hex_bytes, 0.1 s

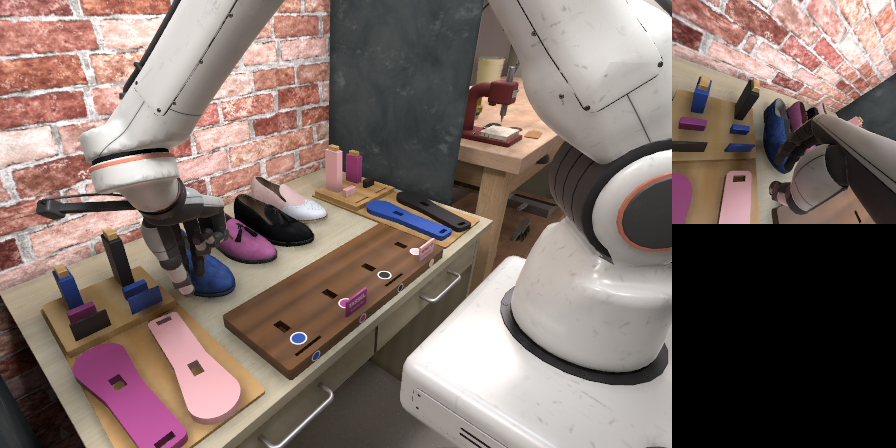R -252 404 554, 7 100 1, -16 0 99, 28, tips 21 42 177, 34 91 178, 9 91 178, -14 57 94, -30 56 85. Base. Camera 495, 0 48 88, 100 0 0

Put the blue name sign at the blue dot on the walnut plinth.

8DF84880D7F87EF650CAC800800800800800800800800800800800800800800800800800800
